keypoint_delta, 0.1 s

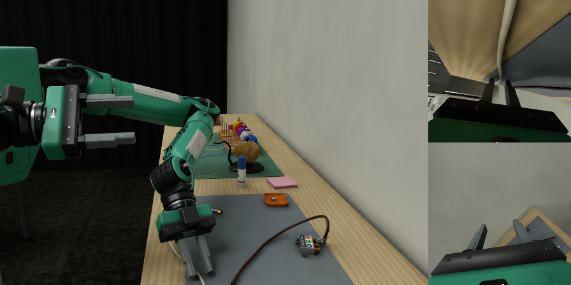R -140 122 605, 98 0 18, 13 70 -70, 60. L -29 425 651, 31 66 -68, 91 0 41, 24. Camera 441, 0 26 97, 100 0 0

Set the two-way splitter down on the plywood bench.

R500500500 L500497500
